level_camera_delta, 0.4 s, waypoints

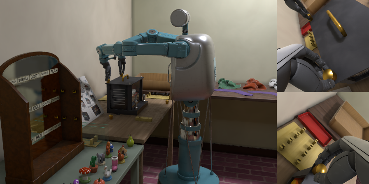R -136 396 2453, -6 98 -19, 25 20 95, 18, tips 11 29 124, 25 59 124, 8 66 125. L -218 396 2182, -3 98 -20, -8 -20 -98, 17, tips 19 -29 124, 23 -65 126, 5 -56 124. Base. Camera 644, 0 22 98, 100 0 0

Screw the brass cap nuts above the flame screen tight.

R506499499500524499485t511538482i496485493m497478490 L507500499499523499484t500464484i498524491m500513493 B500500500
